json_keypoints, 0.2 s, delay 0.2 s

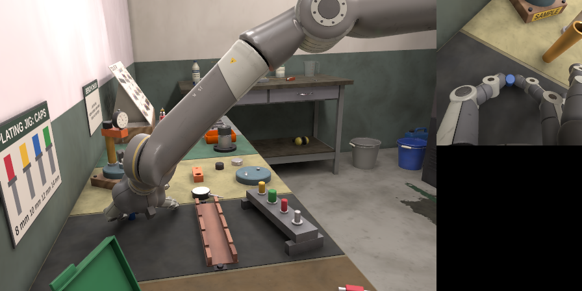R 849 -183 27, 31 -65 -70, -86 -50 8, 11, tips 0 -17 175, 30 109 169, 0 17 177, -30 110 168. Camera 687 592 425, -7 -95 -30, -100 9 -4
{"arm": {"points": [811.8, -105.2, 110.4, 862.1, -175.4, 25.6, 835.7, -190.7, 28.1], "thumb": [0.0, -16.9, 175.1], "index": [30.3, 109.3, 169.1], "middle": [0.0, 17.0, 177.1], "ring": [-30.3, 110.4, 168.1]}}

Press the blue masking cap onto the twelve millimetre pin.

{"arm": {"points": [811.2, -104.4, 125.2, 856.9, -177.2, 40.9, 839.7, -187.2, 42.5], "thumb": [0.0, 7.1, 162.5], "index": [30.3, 103.3, 173.1], "middle": [0.0, -20.6, 156.3], "ring": [-30.3, 97.7, 174.9]}}
